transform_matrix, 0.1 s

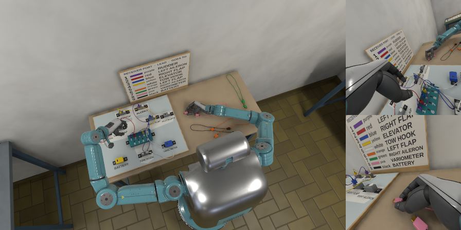R 555 -29 12, 0 82 -57, 100 1 1, 4, tips 16 33 125, 16 61 126, 7 43 74. L 472 391 242, -4 -31 -95, -75 63 -17, 15, tips 15 -26 125, 15 -67 125, 6 -43 74. Base. Camera -41 268 1356, 41 -13 -90, -34 -94 -2
right matrix: -0.010 1.000 -0.001 0.555 0.569 0.007 0.822 -0.029 0.822 0.007 -0.569 0.012; gripper: 0.004; thumb: 0.016 0.033 0.125; index: 0.016 0.061 0.126; middle: 0.007 0.043 0.074
left matrix: -0.655 -0.754 -0.039 0.472 -0.711 0.633 -0.307 0.391 0.256 -0.173 -0.951 0.242; gripper: 0.015; thumb: 0.015 -0.026 0.125; index: 0.015 -0.067 0.125; middle: 0.006 -0.043 0.074
base: 0.000 0.000 0.000

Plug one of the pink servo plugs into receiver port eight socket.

right matrix: -0.003 1.000 -0.006 0.554 0.574 0.007 0.819 -0.029 0.819 -0.001 -0.574 0.008; gripper: 0.000; thumb: 0.015 0.040 0.123; index: 0.017 0.053 0.124; middle: 0.007 0.043 0.073
left thumb: 0.015 -0.027 0.124; index: 0.015 -0.068 0.125
